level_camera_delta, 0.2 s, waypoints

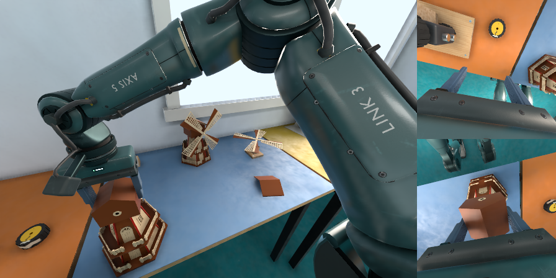R -207 278 210, 0 100 0, -92 0 -38, 77. L -466 278 101, 0 100 1, 92 -1 39, 84. Base. Camera 448, 0 50 87, 100 0 0

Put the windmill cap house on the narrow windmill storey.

R500491500500500500488 L500500500 B500500500
